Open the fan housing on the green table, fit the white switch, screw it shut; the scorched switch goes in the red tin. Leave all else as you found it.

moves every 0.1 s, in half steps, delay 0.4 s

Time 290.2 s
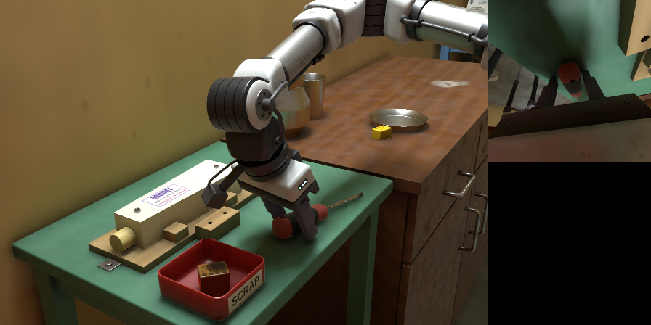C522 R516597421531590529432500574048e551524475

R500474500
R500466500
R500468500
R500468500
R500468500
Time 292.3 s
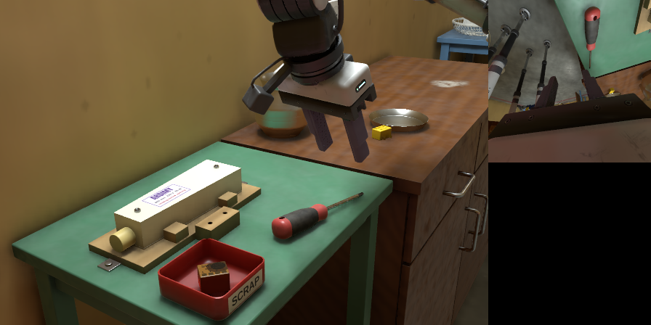C522 R530563411531591528432500574048e557505473

hold
hold
hold
hold
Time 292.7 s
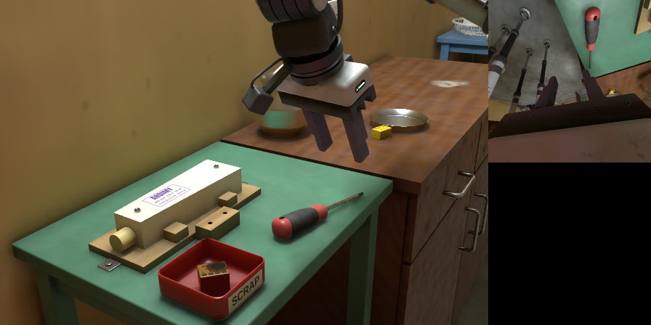C522 R530563411531591528432500574048e557505473

hold
hold
hold
hold
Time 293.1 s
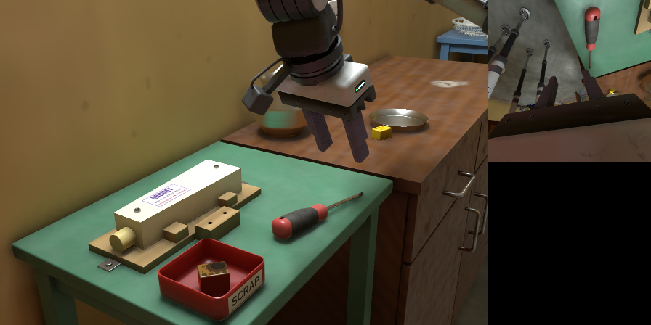C522 R530563411531591528432500574048e557505473

done
